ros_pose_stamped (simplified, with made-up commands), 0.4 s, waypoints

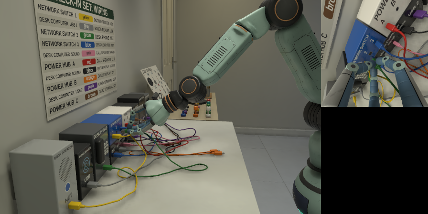R 616 84 114, 84 0 -55, -55 0 -84, 5, tips 0 -4 144, 13 5 146, -13 6 146. Base. Camera 354 903 381, 18 -96 -22, -98 -19 -1
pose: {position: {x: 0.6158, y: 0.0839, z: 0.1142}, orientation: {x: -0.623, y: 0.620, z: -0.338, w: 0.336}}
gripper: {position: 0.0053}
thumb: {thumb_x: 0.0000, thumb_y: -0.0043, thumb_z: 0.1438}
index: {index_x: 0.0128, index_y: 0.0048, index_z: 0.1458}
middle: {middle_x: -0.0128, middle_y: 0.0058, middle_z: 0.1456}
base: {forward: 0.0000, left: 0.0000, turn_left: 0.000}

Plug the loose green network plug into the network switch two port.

pose: {position: {x: 0.6248, y: 0.0825, z: 0.1225}, orientation: {x: -0.604, y: 0.631, z: -0.351, w: 0.336}}
gripper: {position: 0.0000}
thumb: {thumb_x: 0.0000, thumb_y: 0.0024, thumb_z: 0.1402}
index: {index_x: -0.0025, index_y: -0.0013, index_z: 0.1370}
middle: {middle_x: 0.0032, middle_y: -0.0013, middle_z: 0.1366}
base: {forward: -0.0001, left: 0.0000, turn_left: 0.000}
